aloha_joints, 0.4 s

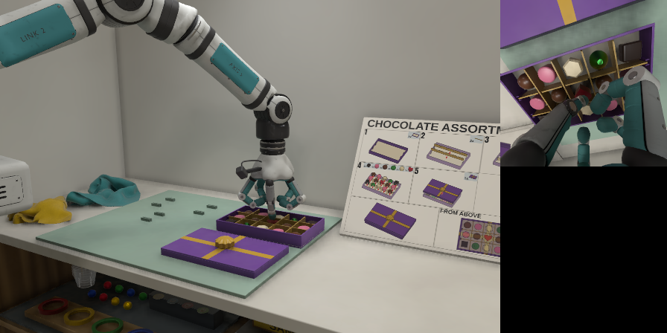R joints 16 57 72 0 52 -45, 694 -179 48, 0 0 -100, 87 49 0, 20, tips 0 0 146, 26 -8 108, 16 22 108, -16 22 108, -26 -8 109. Torso joints 734. Base. Camera -159 -847 401, 74 64 -21, 65 -76 -1
[0.277, 0.990, 1.253, 0.005, 0.900, -0.794, 0.13, 0.000, 0.000, 0.146, 0.026, -0.008, 0.108, 0.016, 0.022, 0.108, -0.016, 0.022, 0.108, -0.026, -0.008, 0.109, 0.734, 0.000, 0.000, 0.000]

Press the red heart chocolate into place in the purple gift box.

[0.277, 0.997, 1.256, 0.005, 0.889, -0.794, 0.13, 0.000, -0.001, 0.147, 0.026, -0.008, 0.108, 0.016, 0.022, 0.109, -0.015, 0.022, 0.109, -0.026, -0.008, 0.109, 0.734, 0.000, 0.000, 0.000]
